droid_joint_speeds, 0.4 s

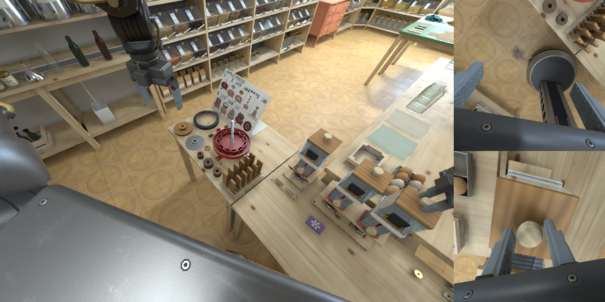R joints 114 58 -130 97 -69 10 44, 488 -487 340, 0 0 -100, -99 13 0, 37. L joints 137 45 -129 112 -75 28 150, 471 361 509, 0 0 -100, 0 -100 0, 110. Torso joints 924. Base. Camera 121 24 832, 57 20 -80, 33 -94 0

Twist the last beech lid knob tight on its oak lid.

[0.01, 0.00, -0.02, -0.01, 0.01, 0.02, -2.05, 0.66, 0.00, 0.00, 0.00, 0.00, 0.00, 0.00, 0.00, 0.00, -0.001, 0.000, 0.000, 0.000]
